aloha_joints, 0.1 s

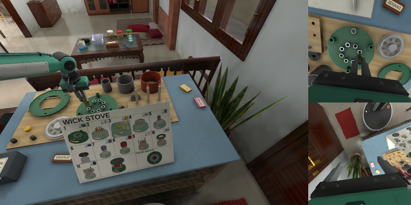R joints 164 71 -126 110 -57 115 -140, 389 -426 543, 0 0 -100, 0 100 0, 110. L joints 106 50 -124 90 101 -68 47, 632 360 170, 1 0 -100, -20 98 0, 10. Torso joints 687. Base. Head 0 47. Camera 134 0 678, 68 0 -73, 0 -100 0
[1.850, 0.867, -2.165, 1.574, 1.757, -1.190, 0.815, 0.09, 2.870, 1.239, -2.205, 1.926, -0.992, 2.014, -2.452, 1.00, 0.687, 0.000, 0.000, 0.000, 0.000, 0.819]

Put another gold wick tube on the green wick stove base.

[1.837, 0.866, -2.167, 1.572, 1.746, -1.179, 0.814, 0.00, 2.870, 1.239, -2.205, 1.927, -0.992, 2.014, -2.451, 1.00, 0.687, 0.000, 0.000, 0.000, -0.002, 0.818]
